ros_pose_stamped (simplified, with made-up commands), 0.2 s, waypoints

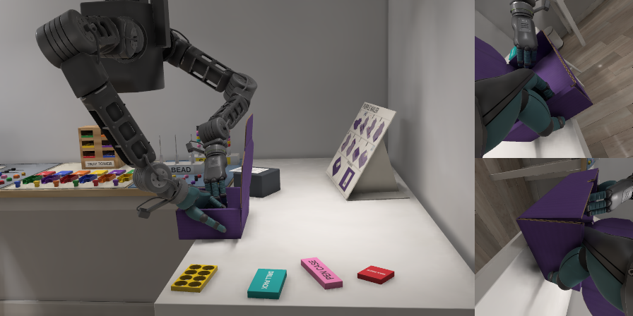R 339 -429 26, 75 -10 -65, 4 99 -11, 4, tips 12 37 123, 21 56 124, 5 56 124, -12 56 121. L 287 -206 29, 11 4 -99, -7 100 3, 20, tips 19 -29 123, 21 -63 123, 4 -64 123, -12 -67 122. Base. Camera 565 -1689 422, -14 98 -17, 99 13 -5
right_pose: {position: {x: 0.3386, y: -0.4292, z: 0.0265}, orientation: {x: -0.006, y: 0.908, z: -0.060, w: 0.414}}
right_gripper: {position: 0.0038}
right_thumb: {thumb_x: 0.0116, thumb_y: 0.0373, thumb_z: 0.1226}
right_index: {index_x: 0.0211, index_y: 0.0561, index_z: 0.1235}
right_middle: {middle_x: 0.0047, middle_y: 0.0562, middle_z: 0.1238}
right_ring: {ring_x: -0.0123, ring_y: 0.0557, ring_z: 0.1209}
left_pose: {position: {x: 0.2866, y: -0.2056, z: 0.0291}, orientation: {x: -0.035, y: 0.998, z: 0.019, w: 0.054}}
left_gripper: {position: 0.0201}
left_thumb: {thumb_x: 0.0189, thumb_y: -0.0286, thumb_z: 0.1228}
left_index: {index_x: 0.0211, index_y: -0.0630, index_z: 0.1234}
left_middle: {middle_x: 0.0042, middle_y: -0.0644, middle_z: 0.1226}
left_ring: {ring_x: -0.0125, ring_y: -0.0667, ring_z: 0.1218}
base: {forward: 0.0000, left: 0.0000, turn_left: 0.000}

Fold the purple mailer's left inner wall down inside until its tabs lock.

right_pose: {position: {x: 0.3370, y: -0.4288, z: 0.0162}, orientation: {x: -0.007, y: 0.906, z: -0.060, w: 0.419}}
right_gripper: {position: 0.0000}
right_thumb: {thumb_x: 0.0196, thumb_y: 0.0668, thumb_z: 0.1086}
right_index: {index_x: 0.0202, index_y: 0.0424, index_z: 0.1177}
right_middle: {middle_x: 0.0048, middle_y: 0.0500, middle_z: 0.1208}
right_ring: {ring_x: -0.0119, ring_y: 0.0527, ring_z: 0.1198}
left_pose: {position: {x: 0.2906, y: -0.2016, z: 0.0210}, orientation: {x: -0.036, y: 0.998, z: 0.007, w: 0.057}}
left_gripper: {position: 0.0049}
left_thumb: {thumb_x: 0.0197, thumb_y: -0.0623, thumb_z: 0.1084}
left_index: {index_x: 0.0204, index_y: -0.0483, index_z: 0.1185}
left_middle: {middle_x: 0.0042, middle_y: -0.0599, middle_z: 0.1211}
left_ring: {ring_x: -0.0125, ring_y: -0.0667, ring_z: 0.1219}
base: {forward: -0.0001, left: 0.0000, turn_left: 0.000}
